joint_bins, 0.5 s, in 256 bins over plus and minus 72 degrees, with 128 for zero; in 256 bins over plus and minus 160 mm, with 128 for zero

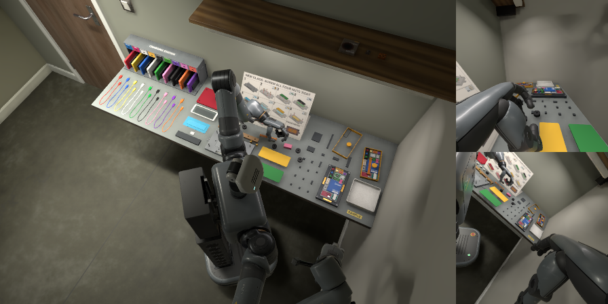R joints 95 142 -62 125 -44 91 144, 276 -318 1180, -4 -24 -97, 65 73 -21, 96, tips 17 -13 122, 29 106 123, 6 107 125, -18 107 121. L joints -2 141 -67 137 51 58 55, 319 330 905, 4 -66 -75, -92 27 -28, 17, tips 17 -23 108, 26 -70 109, 6 -44 75, -13 -40 66. Torso joints 578. Base. Camera 14 -427 2304, 2 48 -88, 98 -19 -8

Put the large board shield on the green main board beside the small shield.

128 128 128 128 128 128 128 255 128 128 128 128 128 128 128 128 128 128 128 128 117 128 102 113 112 162 117 46 128 128 128 128 128 128 128 128 128 128 128 128 128 128 128 128
